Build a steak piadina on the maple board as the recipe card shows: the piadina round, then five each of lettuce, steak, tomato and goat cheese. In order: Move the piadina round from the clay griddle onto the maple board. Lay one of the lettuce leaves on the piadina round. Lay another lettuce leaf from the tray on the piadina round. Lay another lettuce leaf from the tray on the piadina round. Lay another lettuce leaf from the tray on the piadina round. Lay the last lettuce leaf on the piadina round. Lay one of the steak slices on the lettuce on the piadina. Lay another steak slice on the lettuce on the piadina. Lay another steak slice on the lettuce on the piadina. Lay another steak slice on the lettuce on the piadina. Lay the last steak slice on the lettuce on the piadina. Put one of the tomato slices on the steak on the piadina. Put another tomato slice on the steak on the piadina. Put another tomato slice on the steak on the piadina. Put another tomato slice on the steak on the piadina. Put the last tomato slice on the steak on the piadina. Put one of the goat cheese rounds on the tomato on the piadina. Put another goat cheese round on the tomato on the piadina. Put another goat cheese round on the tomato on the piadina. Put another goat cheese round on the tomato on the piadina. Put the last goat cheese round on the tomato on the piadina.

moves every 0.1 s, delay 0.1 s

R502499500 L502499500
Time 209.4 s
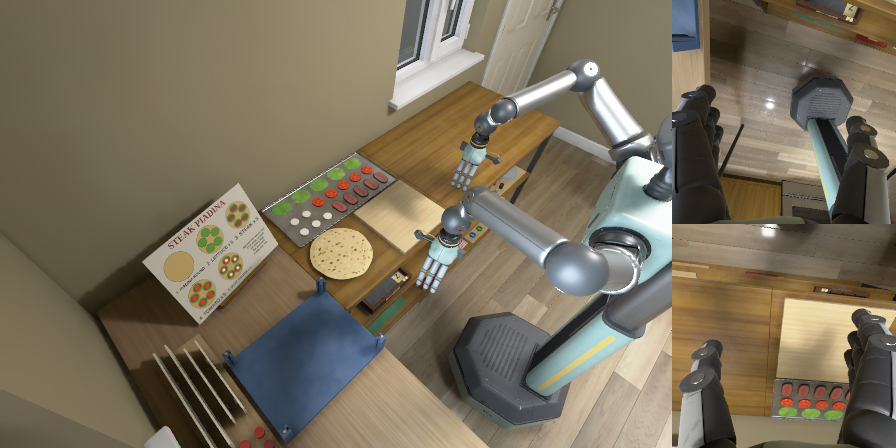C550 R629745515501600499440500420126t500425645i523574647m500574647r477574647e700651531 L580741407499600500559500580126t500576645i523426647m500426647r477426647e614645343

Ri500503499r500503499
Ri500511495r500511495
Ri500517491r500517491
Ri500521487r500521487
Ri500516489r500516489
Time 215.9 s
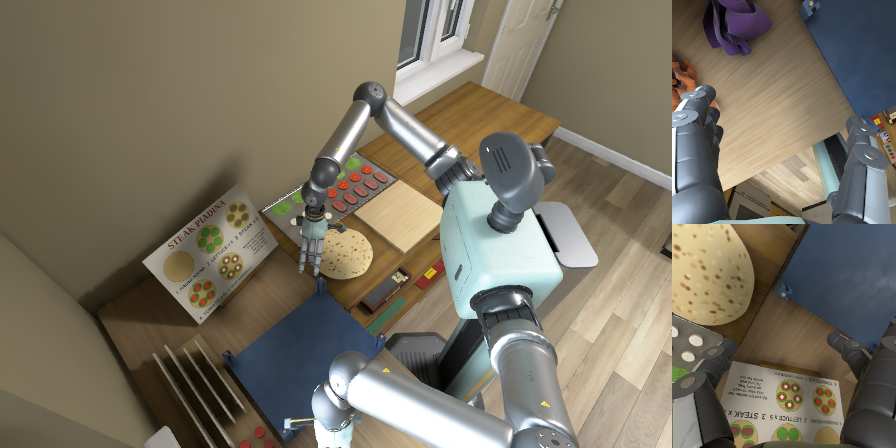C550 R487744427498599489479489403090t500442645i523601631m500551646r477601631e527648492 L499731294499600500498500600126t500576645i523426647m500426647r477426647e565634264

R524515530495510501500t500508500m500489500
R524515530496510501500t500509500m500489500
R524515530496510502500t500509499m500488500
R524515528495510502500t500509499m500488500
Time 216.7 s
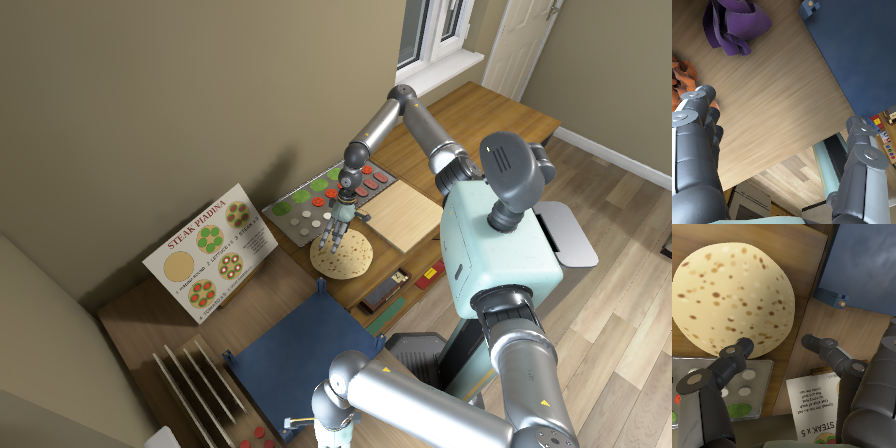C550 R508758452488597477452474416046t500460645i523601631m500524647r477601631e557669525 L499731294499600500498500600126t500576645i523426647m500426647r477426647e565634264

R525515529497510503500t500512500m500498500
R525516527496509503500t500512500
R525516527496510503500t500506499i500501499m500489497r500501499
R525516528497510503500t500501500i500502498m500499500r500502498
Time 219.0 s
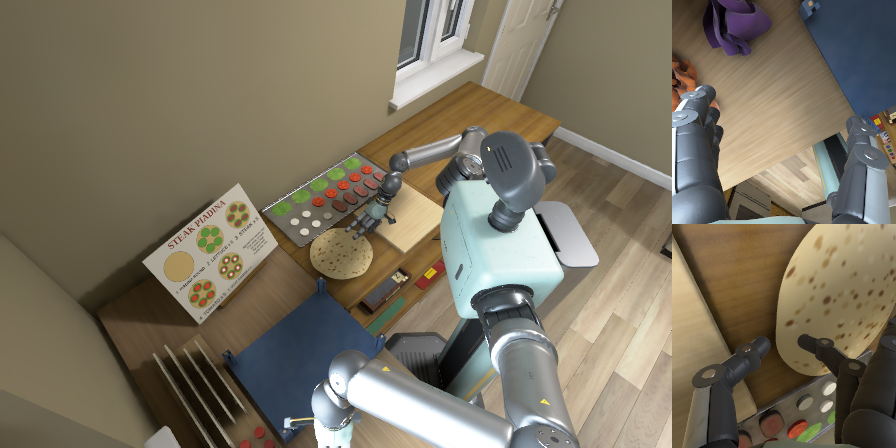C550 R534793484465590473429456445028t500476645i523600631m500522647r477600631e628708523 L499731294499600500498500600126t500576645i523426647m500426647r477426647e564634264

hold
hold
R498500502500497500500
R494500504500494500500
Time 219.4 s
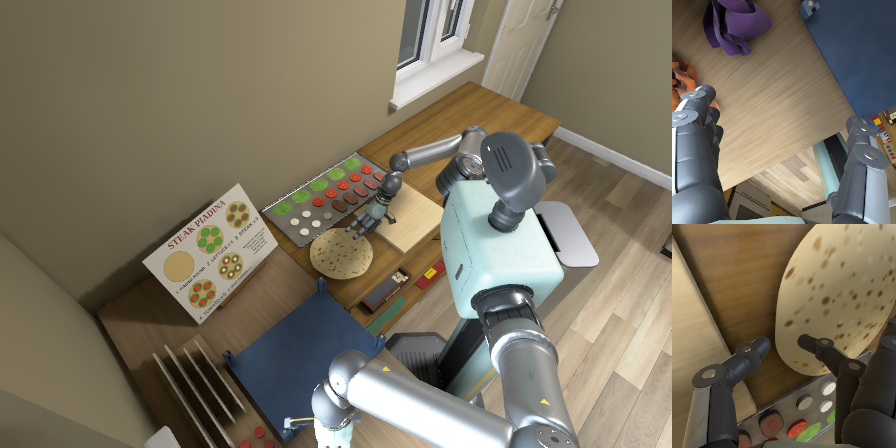C550 R534792484466590473429456445028t500476645i523600631m500522647r477600631e628708523 L499731294499600500498500600126t500576645i523426647m500426647r477426647e564634264

R490501506500490500500
R487501508500487500500e474489513
R484501510500484500500e465478517
R482501511500482500500e458472517
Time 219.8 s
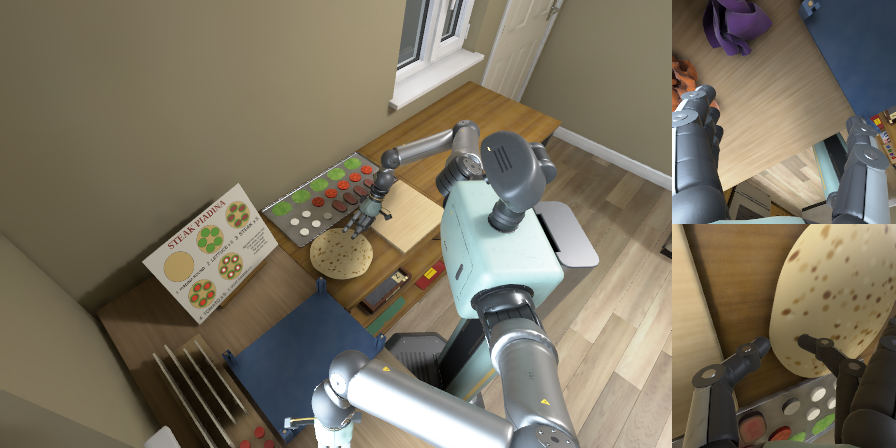C550 R529793487471590468439456434028t500476645i523600631m500522647r477600631e620705527 L499731294499600500498500600126t500576645i523426647m500426647r477426647e564634264

R481502511500481500500e454472514
R481502511500482500500e454475510
R483501510500483500500e459482506
R485501508500485500500e465489502
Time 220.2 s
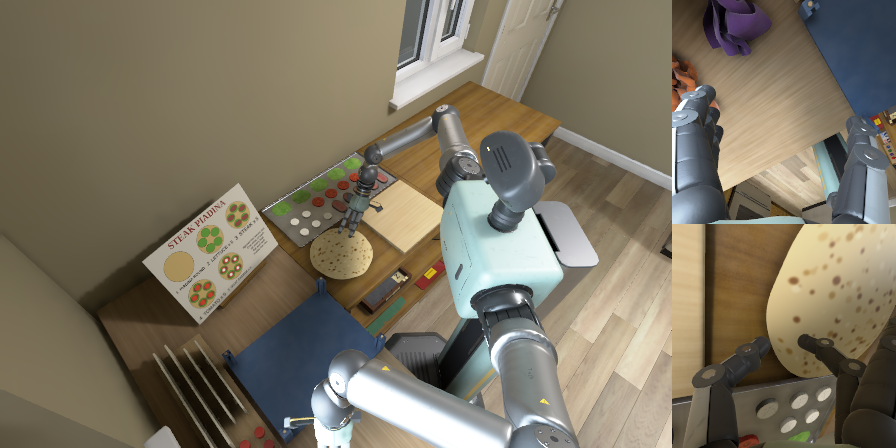C550 R521794492481590461460456419028t500476645i523600631m500522647r477600631e601693533 L499731294499600500498500600126t500576645i523426647m500426647r477426647e565634264

R488501507500488501500e473493502
R491500505500491501500
R497500502500495500500
hold
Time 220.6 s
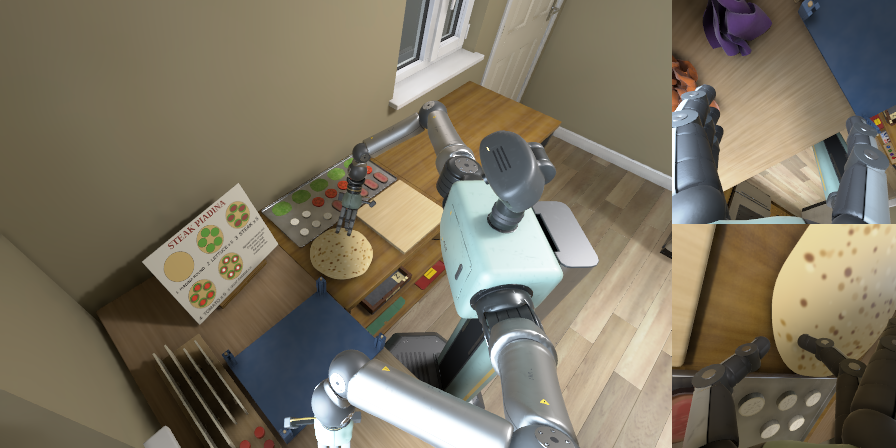C550 R516795495487590457475456414028t500476645i523600631m500522647r477600631e589689533 L499731294499600500498500600126t500576645i523426647m500426647r477426647e565634264

R501499500
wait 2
R501502499
R501504499
R501505500
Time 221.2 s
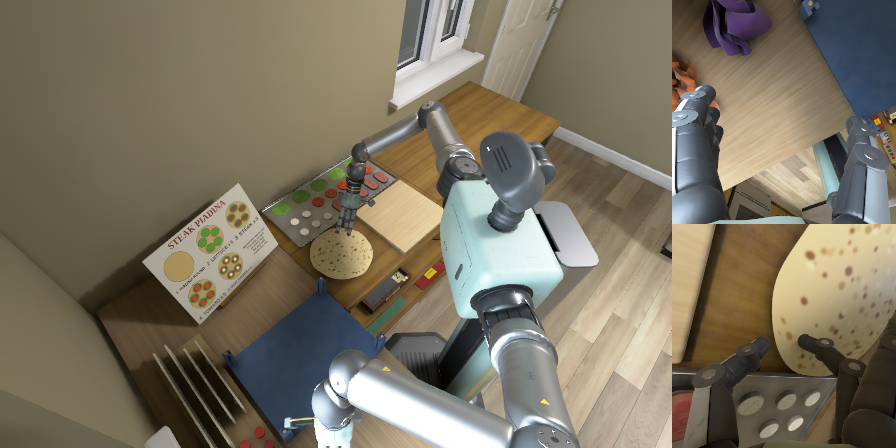C550 R515795495488590457475456414028t500476645i523600631m500522647r477600631e588689533 L499730294499600500498500600126t500576645i523426647m500426647r477426647e565634264

R501504500
R501504500
R500505499
R501505499
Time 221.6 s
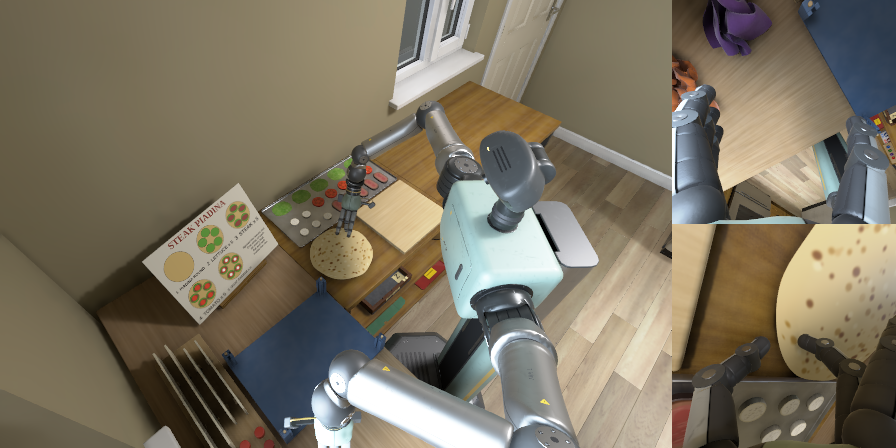C550 R516798495488590458475456414028t500476645i523600631m500522647r477600631e586689533 L499730294499600500498500600126t500576645i523426647m500426647r477426647e565634264

R501499500
R501498499t500498501
Rt500498501
hold
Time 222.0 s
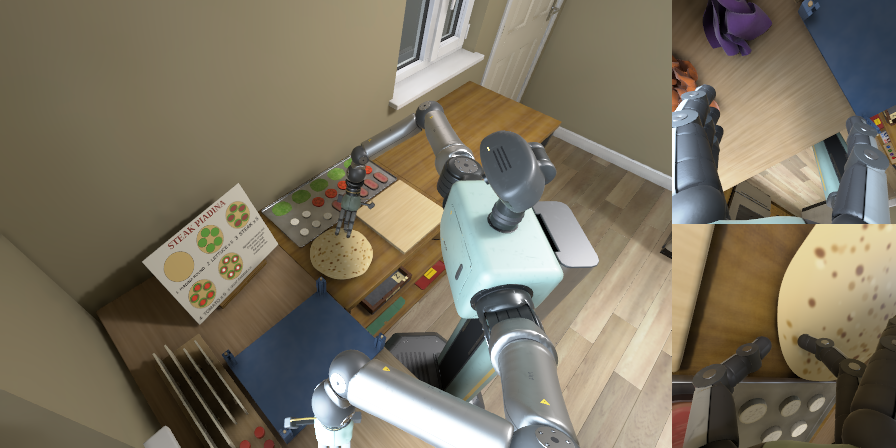C550 R515798495488590458475456414027t500477644i523600631m500522647r477600631e586689533 L499731294499600500498500600126t500576645i523426647m500426647r477426647e565634264

hold
hold
R502498498t500500501i500502498m500499500r500502498
R501497497t500504500m500495500
R500497496t500505500
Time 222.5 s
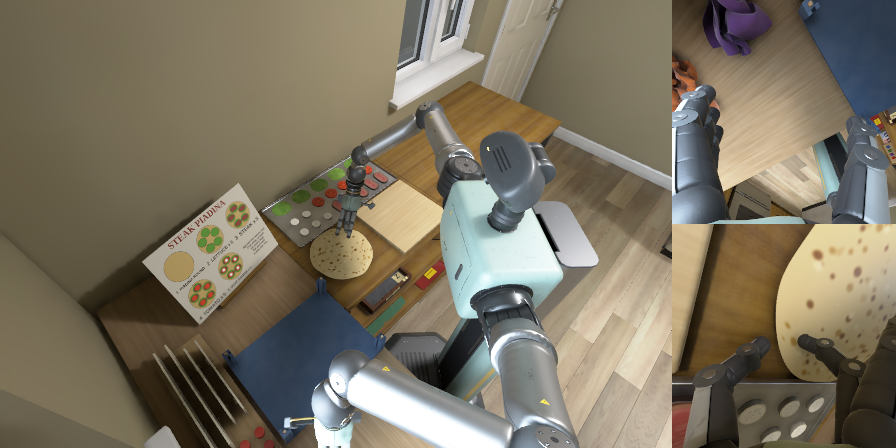C550 R516798495488590458475456414027t500477645i523600632m500521647r477600632e586689533 L499731294499600500498500600126t500576645i523426647m500426647r477426647e565634264

R499498495t500505500i500503497m500495500r500503497
R499499496t500505500m500495500
R500499497t500505500m500495500
Rt500505500m500495500
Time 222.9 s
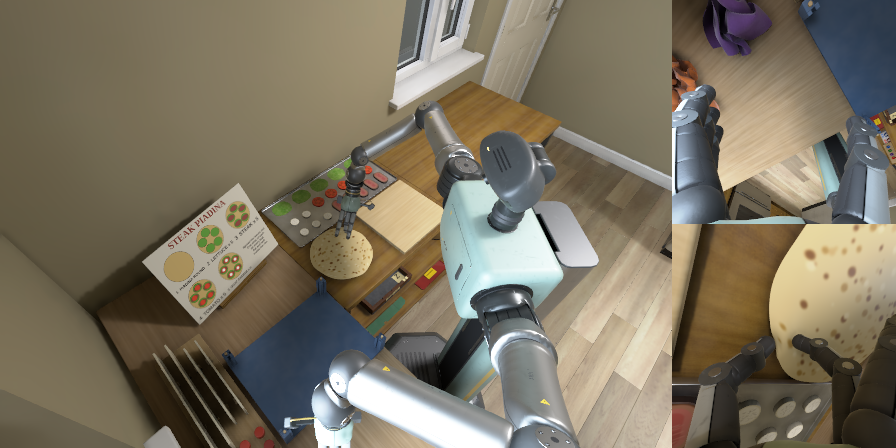C550 R515798493488590458475456414015t500482645i523599632m500515647r477599632e585689533 L499730294499600500498500600126t500576645i523426647m500426647r477426647e565634264

Rt500505500m500495500
Rt500505500m500494500
R501498499t500505500m500494500
Rt500505500m500494500
